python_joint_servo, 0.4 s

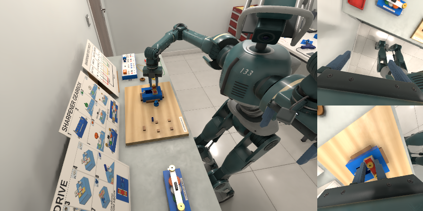R joints 106 74 -108 115 -87 85 155, 394 -342 94, 0 0 -100, -91 42 0, 27. L joints 32 126 4 124 139 -101 29, 231 347 335, 0 0 -100, 0 -100 0, 110. Torso joints 378. Base. Camera 595 513 706, -19 -72 -67, -95 29 -5
right.servo_j([1.844, 1.283, -1.889, 2.004, -1.525, 1.487, 2.711])
right.gripper.move(0.027)
left.servo_j([0.553, 2.205, 0.065, 2.161, 2.418, -1.763, 0.511])
left.gripper.move(0.110)
torso.move(0.378)
base.move(0.000, 0.000, 0.000)

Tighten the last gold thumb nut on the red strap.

right.servo_j([1.839, 1.284, -1.883, 2.005, -1.526, 1.489, 2.608])
right.gripper.move(0.025)
